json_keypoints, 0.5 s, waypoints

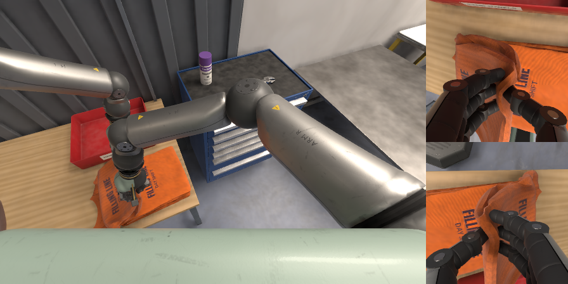R 307 291 1020, -14 29 -95, -42 85 32, 6, tips 0 -18 145, 23 0 146, 0 6 147, -23 3 146. L 488 377 1016, -14 29 -95, 41 -85 -32, 4, tips 0 15 144, 23 0 145, 0 -6 148, -23 1 145. Base. Head 0 57. Camera 125 4 1641, 54 0 -84, 0 -100 0
{"right": {"points": [324.3, 256.7, 1133.1, 312.9, 280.2, 1015.3, 301.8, 302.6, 1023.8], "thumb": [0.0, -17.9, 145.0], "index": [23.0, -0.2, 146.4], "middle": [0.0, 6.1, 147.4], "ring": [-23.0, 2.7, 145.9]}, "left": {"points": [504.9, 342.5, 1130.1, 492.5, 366.6, 1012.6, 482.7, 387.0, 1020.2], "thumb": [0.0, 15.4, 144.5], "index": [23.0, 0.4, 145.0], "middle": [0.0, -6.2, 148.2], "ring": [-23.0, 0.5, 145.1]}, "base": [0.0, 0.0, 0.000], "head": [0.000, 1.000]}

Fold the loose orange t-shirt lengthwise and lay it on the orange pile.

{"right": {"points": [340.8, 228.6, 1113.9, 326.6, 259.1, 998.3, 318.6, 276.0, 1005.4], "thumb": [0.0, 1.4, 136.6], "index": [23.0, -9.7, 141.4], "middle": [0.0, -6.6, 141.4], "ring": [-23.0, -5.7, 141.9]}, "left": {"points": [524.4, 313.2, 1111.0, 510.1, 342.7, 995.1, 502.1, 360.0, 1002.2], "thumb": [0.0, -2.6, 136.1], "index": [23.0, 6.5, 142.2], "middle": [0.0, 8.1, 141.9], "ring": [-23.0, 7.0, 141.7]}, "base": [0.1, -0.2, 0.000]}
